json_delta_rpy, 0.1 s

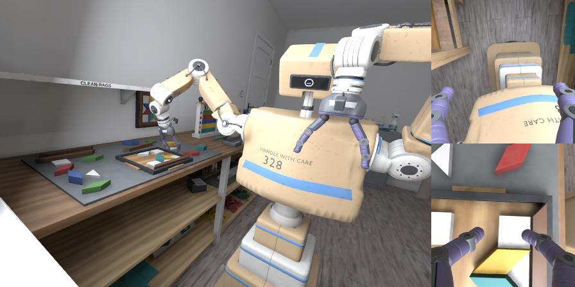R 64 -592 851, -41 0 -91, -3 100 1, 49, tips 0 -33 146, 0 32 146. L 227 96 1032, 0 0 -100, -1 -100 0, 126, tips 0 75 146, 0 -74 147. Base. Camera 779 104 1145, -83 -51 -24, -54 83 11

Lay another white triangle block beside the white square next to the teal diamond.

{"right": {"position": {"x": -18.8, "y": -17.7, "z": -0.3}, "rotation": {"roll": 0.1, "pitch": -1.1, "yaw": 0.3}}}
